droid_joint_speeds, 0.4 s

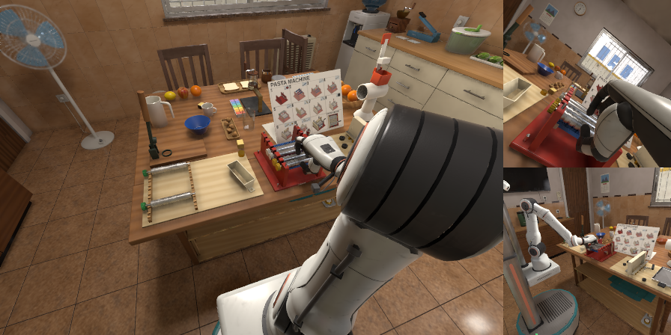R joints 51 0 140 88 61 -155, 519 -226 119, 55 3 -84, 83 5 55, 13, tips 25 42 154, 25 90 155, 9 64 90, -14 61 80, -31 59 72. Torso joints 367. Base. Head -18 46. Camera 17 131 675, 66 -21 -72, -30 -95 0

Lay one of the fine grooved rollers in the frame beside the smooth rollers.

[-0.36, -0.48, -0.01, -0.40, -0.55, 1.19, 0.90, 0.000, 0.000, 0.003, 0.002, 0.002, 0.003, 0.000, 0.001, 0.022, 0.000, -0.004, 0.023, 0.002, -0.009, 0.020, 0.000, 0.000, 0.000, 0.000, 0.00, 0.00]
